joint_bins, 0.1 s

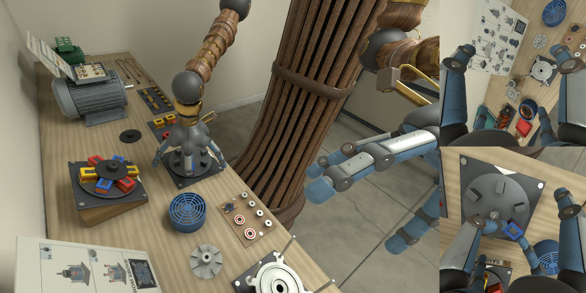R joints -11 18 -22 60 7 -77 -21, 595 10 56, 0 0 -100, 62 79 0, 40, tips 0 -30 178, 117 0 177, 0 30 178, -115 0 177. L joints 15 4 20 112 28 -88 26, 634 455 355, 61 -17 -78, -50 -84 -20, 195, tips 0 110 179, 110 0 179, 0 -110 179, -110 0 179. Torso joints 706. Base. Camera 877 418 590, -53 -52 -67, -75 66 8

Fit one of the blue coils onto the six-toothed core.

131 126 128 135 127 124 123 56 128 127 128 134 128 125 128 128 128 121 128 124 128 128 128 128 128 128 128 255 128 128 128 128 128 128 128 128 128 128 128 128 128 128 128 128
